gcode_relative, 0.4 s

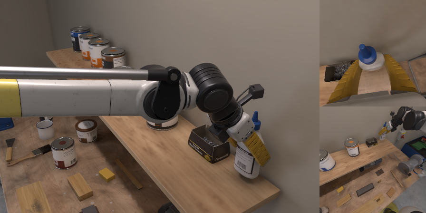R 450 -692 494, 42 -41 -81, -71 -71 0, 63. Camera -170 -613 942, 85 21 -48, 23 -97 0

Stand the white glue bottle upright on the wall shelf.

G91 G1 X0.4 Y-0.6 Z-7.0 A0.0 B0.0 C0.0 S53.0
